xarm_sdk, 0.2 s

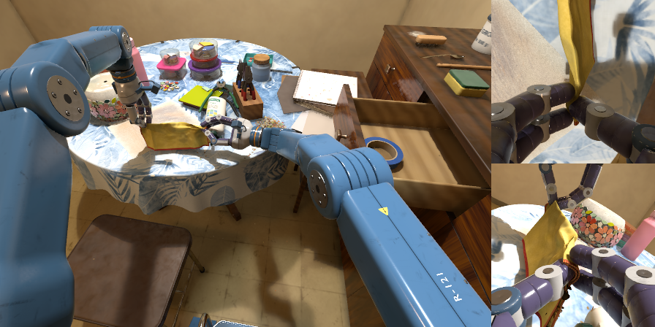R 690 215 860, 17 98 -6, 84 -11 53, 0, tips 0 -6 147, 12 5 148, -12 6 148. L 676 411 870, 0 0 -100, -99 -11 0, 0, tips 0 6 143, 12 -7 146, -12 -7 145. Head 9 47. Camera 155 12 1320, 66 10 -74, 15 -99 0
right.set_servo_cartesian([689.7, 215.1, 859.9, 96.3, -57.7, 165.0])
right.set_gripper_position(0)
right.move_thumb(0.0, -6.1, 146.6)
right.move_index(11.5, 5.4, 147.6)
right.move_middle(-11.5, 5.7, 147.7)
left.set_servo_cartesian([676.2, 410.7, 870.1, 179.8, 0.1, -83.8])
left.set_gripper_position(0)
left.move_thumb(0.0, 5.6, 143.1)
left.move_index(11.5, -6.8, 145.7)
left.move_middle(-11.5, -7.1, 144.9)
head.move(8.6, 47.0)

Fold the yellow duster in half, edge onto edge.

right.set_servo_cartesian([676.7, 212.7, 851.6, 97.8, -54.9, 165.9])
right.move_thumb(0.0, 13.3, 136.3)
right.move_index(11.5, -9.4, 140.3)
right.move_middle(-11.5, -9.2, 140.4)
left.set_servo_cartesian([659.7, 408.2, 860.1, 180.6, 0.1, -83.0])
left.move_thumb(0.0, -3.0, 138.7)
left.move_index(11.5, 2.9, 141.6)
left.move_middle(-11.5, 0.2, 141.6)
head.move(8.5, 47.0)
